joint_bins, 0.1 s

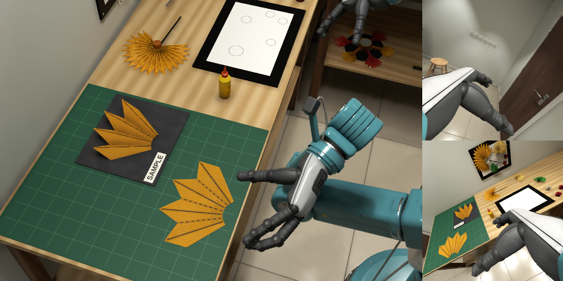R joints 82 43 -37 120 76 -90 112, 507 -103 332, 0 82 -57, 86 -29 -42, 96, tips 15 -12 123, 21 106 124, 4 106 125. L joints 76 9 5 135 103 114 -124, 384 480 453, 71 58 -40, 65 -76 3, 96, tips 15 12 123, 21 -106 124, 4 -106 125. Torso joints 217. Base. Camera 172 852 1196, 36 -48 -80, -80 -59 -1

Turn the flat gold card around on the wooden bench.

128 127 127 127 127 128 128 255 128 128 128 128 128 128 128 128 128 127 128 129 127 129 128 129 255 128 128 128 128 128 128 128 128 128 128 129 128 129
